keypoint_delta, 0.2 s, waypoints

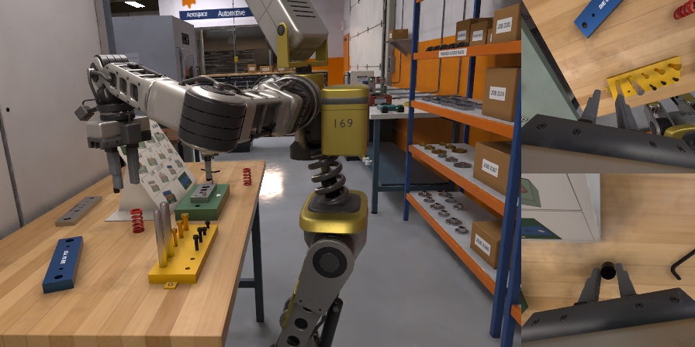R -225 399 1542, 0 100 0, -19 0 98, 28. L -275 201 761, 0 100 0, 58 0 81, 28. Base. Camera 1283, -1 25 97, 100 4 0

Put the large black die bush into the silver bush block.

R500500500495500527505500473 L500500500 B500500500
